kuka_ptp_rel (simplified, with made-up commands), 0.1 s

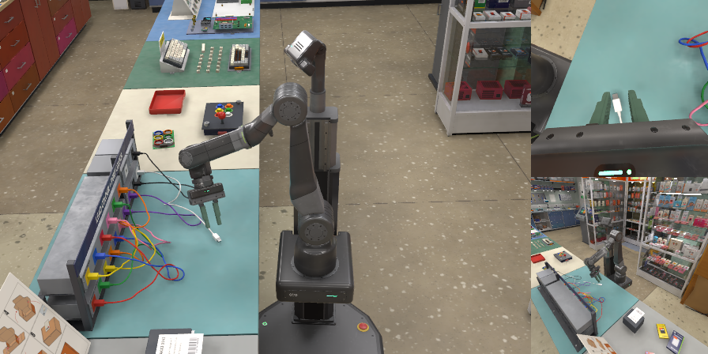R joints 89 17 95 27 83 -124, 108 -333 77, 44 24 -87, 47 -88 0, 28. Torso joints 315. Base. Camera 1596 -13 1228, -83 -8 -54, -8 100 -3

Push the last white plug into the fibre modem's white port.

PTP_REL {A1 0.69, A2 0.95, A3 -0.57, A4 -0.62, A5 0.52, A6 -1.97}
